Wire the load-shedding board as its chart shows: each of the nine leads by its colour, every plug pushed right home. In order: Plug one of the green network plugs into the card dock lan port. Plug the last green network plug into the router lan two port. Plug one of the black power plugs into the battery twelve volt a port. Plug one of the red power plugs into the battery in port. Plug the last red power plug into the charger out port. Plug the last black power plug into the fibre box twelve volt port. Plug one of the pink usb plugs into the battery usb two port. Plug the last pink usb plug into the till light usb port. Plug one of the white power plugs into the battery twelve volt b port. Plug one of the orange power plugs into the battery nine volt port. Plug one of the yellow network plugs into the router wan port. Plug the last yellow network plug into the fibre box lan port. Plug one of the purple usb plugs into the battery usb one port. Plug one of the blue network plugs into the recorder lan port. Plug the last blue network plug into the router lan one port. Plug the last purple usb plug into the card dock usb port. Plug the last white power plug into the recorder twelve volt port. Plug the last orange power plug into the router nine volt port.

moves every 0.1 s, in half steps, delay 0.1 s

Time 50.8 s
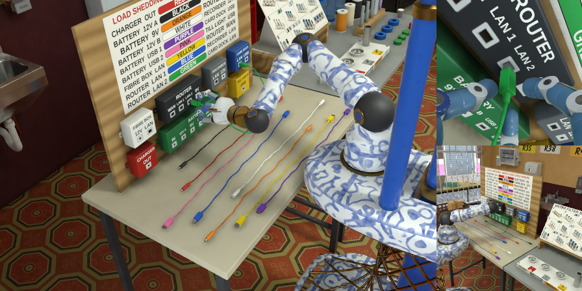C537 R476697570432516571557450565027t500479647i519511647m482511646e562661589

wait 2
Rt500502500i498499500m501499500
Rt500505500i495497500m504498500
hold
Rt500505500i495497500m504498500
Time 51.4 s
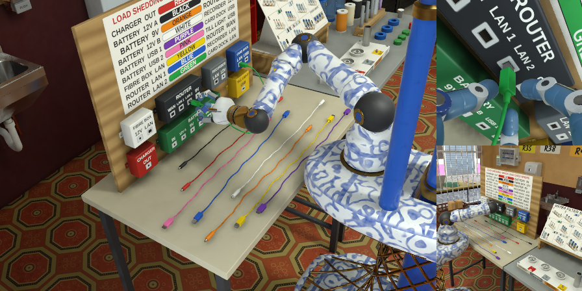C537 R476697570432516572557450565023t500481647i517510647m483510646e562661589

Rt500505500i495497500m504497500
Rt500505500i495497500m504497500
R500500500t500505500i495497500m504497500
Rt500505500i495497500m505497500
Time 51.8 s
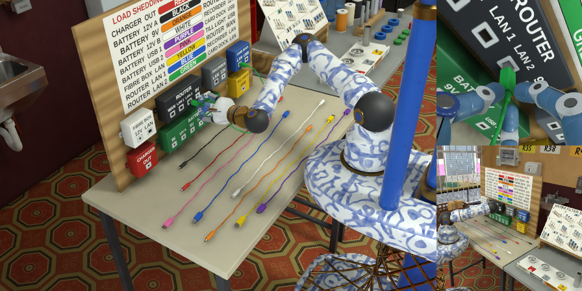C537 R476697570432516572557450565012t500487647i511507647m486508647e562661589

Rt500505500i495497500m505497500
Rt500505500i495497500m505497500
Rt500500499i494497499m502499499
R497500500502500497500t500499499i494496499
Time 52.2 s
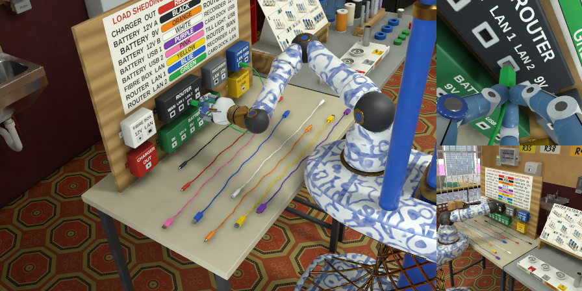C537 R476697570432516572557450565003t500491647i506504648m490506648e562662589

R497502500508498493500t500507496i493495495m509494495
R497502498509498492500t500510496i492495494m512493494
R496500499510498490500i492495494m512493494
R496500499507498490500t500510496i490494493m513493493
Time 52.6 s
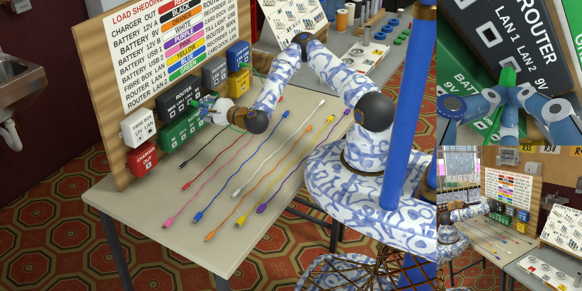C537 R475698570432515572554445563000t500492646i503502647m490506647e561660588

R496502502t500507497i493495495m510494495
R494502505501500498500
R490500507
R486500509
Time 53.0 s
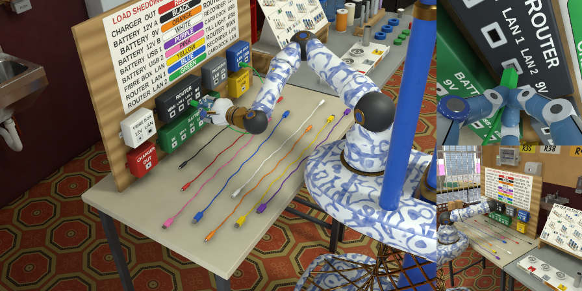C537 R475698570432516572552441562000t500493647i502502646m491507648e560659587

R483500512t500507496i495495496m510492494
R483500515t500508496i494494496m510492494
R481500518t500507497i496495497m508493495
R481500518
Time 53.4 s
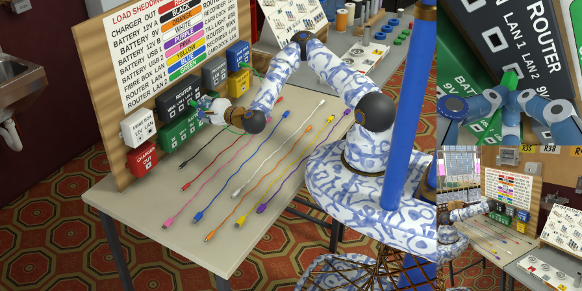C537 R473698570432516571551440562000t500492647i500503645m492507647e560659587

hold
hold
hold
hold
